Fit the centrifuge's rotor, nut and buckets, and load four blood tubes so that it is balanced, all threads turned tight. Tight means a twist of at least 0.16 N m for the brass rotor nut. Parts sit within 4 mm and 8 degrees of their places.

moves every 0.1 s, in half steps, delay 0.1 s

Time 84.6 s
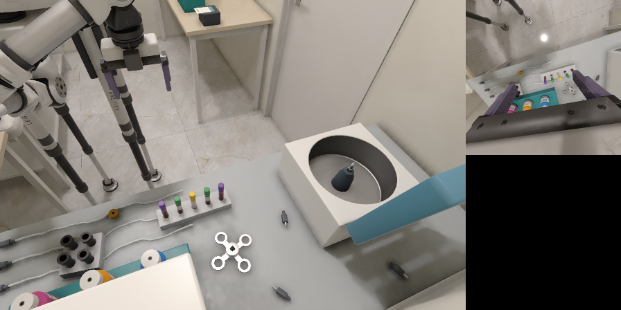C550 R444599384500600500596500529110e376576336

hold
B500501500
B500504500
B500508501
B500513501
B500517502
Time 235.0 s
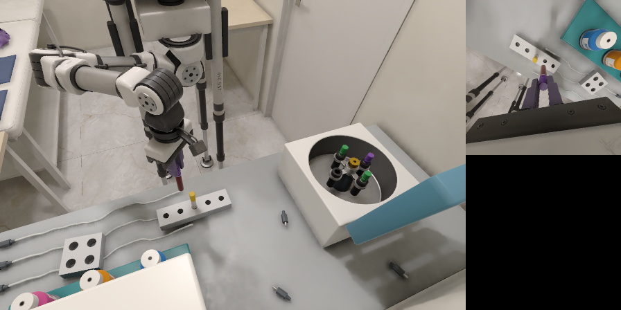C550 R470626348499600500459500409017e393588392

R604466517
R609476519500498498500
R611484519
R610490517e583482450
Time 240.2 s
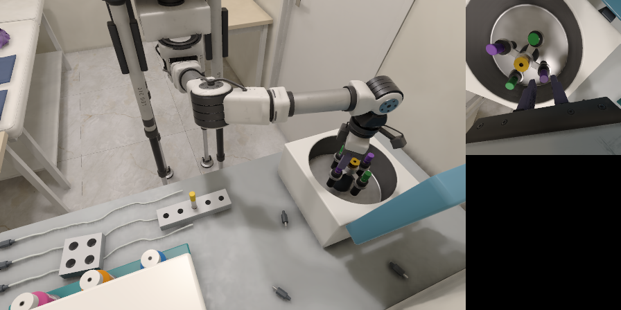C550 R576639368499600500460500408029e487588367

R474450567500500500540
R466468583500500500532
R464484593
R464494595e484500494
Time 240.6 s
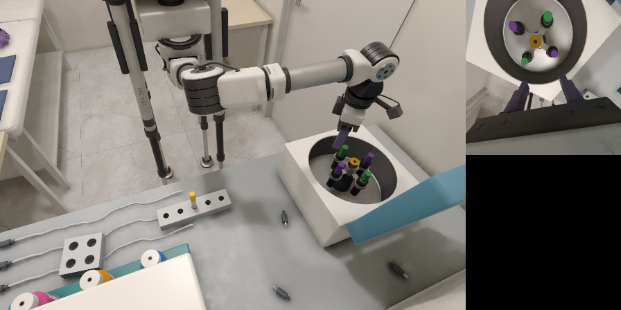C550 R570630383499600500460500408070e482582368

R464498595e494518490
R464500591502500498500e496510494
R466502585e498496502
R474500567500500500500
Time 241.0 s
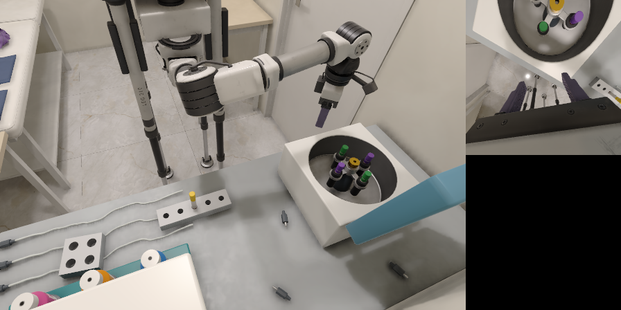C550 R563629403500600500460500408071e481583367

R483500546
R493502522
R498502506
R500500500
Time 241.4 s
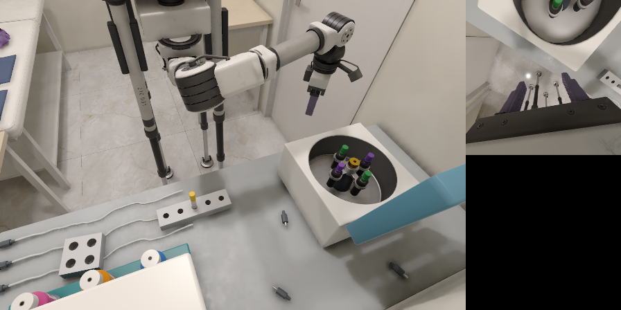C550 R560629411500600500460500408071e481582368

hold
hold
hold
hold
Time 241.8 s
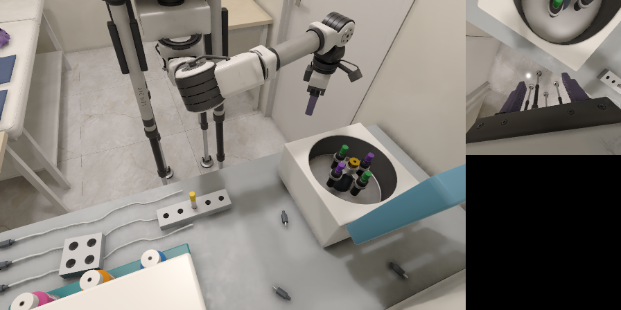C550 R560629411500600500460500408071e481582368

hold
hold
hold
hold
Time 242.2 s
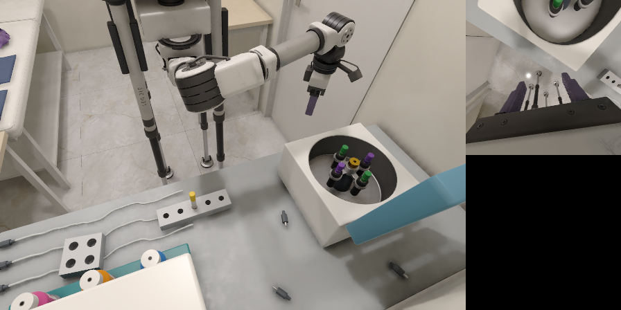C550 R560629411500600500460500408071e481582368

done
